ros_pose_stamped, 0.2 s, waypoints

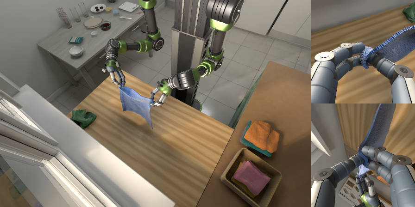R 474 -146 1092, 37 61 -71, -80 -18 -57, 0, tips 0 -6 142, 12 6 144, -12 7 144. L 465 78 1069, 76 -26 -59, -41 -91 -12, 0, tips 0 7 142, 12 -6 144, -12 -4 144. Base. Camera 820 407 1833, -40 -35 -85, -57 82 -7
right_pose: {position: {x: 0.4736, y: -0.1459, z: 1.0920}, orientation: {x: -0.768, y: 0.513, z: 0.017, w: 0.383}}
right_gripper: {position: 0.0000}
right_thumb: {thumb_x: 0.0000, thumb_y: -0.0056, thumb_z: 0.1416}
right_index: {index_x: 0.0115, index_y: 0.0064, index_z: 0.1444}
right_middle: {middle_x: -0.0115, middle_y: 0.0066, middle_z: 0.1441}
left_pose: {position: {x: 0.4653, y: 0.0778, z: 1.0693}, orientation: {x: 0.866, y: -0.213, z: 0.450, w: 0.042}}
left_gripper: {position: 0.0000}
left_thumb: {thumb_x: 0.0000, thumb_y: 0.0071, thumb_z: 0.1421}
left_index: {index_x: 0.0115, index_y: -0.0059, index_z: 0.1444}
left_middle: {middle_x: -0.0115, middle_y: -0.0043, middle_z: 0.1440}
base: {forward: 0.0000, left: 0.0000, turn_left: 0.000}

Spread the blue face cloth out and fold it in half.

right_pose: {position: {x: 0.4665, y: -0.1488, z: 1.0902}, orientation: {x: -0.765, y: 0.515, z: 0.035, w: 0.385}}
right_gripper: {position: 0.0008}
right_thumb: {thumb_x: 0.0000, thumb_y: 0.0079, thumb_z: 0.1338}
right_index: {index_x: 0.0115, index_y: -0.0043, index_z: 0.1392}
right_middle: {middle_x: -0.0115, middle_y: -0.0042, middle_z: 0.1390}
left_pose: {position: {x: 0.4636, y: 0.0776, z: 1.0883}, orientation: {x: 0.863, y: -0.226, z: 0.450, w: 0.044}}
left_thumb: {thumb_x: 0.0000, thumb_y: -0.0065, thumb_z: 0.1345}
left_index: {index_x: 0.0115, index_y: 0.0052, index_z: 0.1389}
left_middle: {middle_x: -0.0115, middle_y: 0.0058, middle_z: 0.1391}
base: {forward: 0.0001, left: 0.0005, turn_left: 0.000}
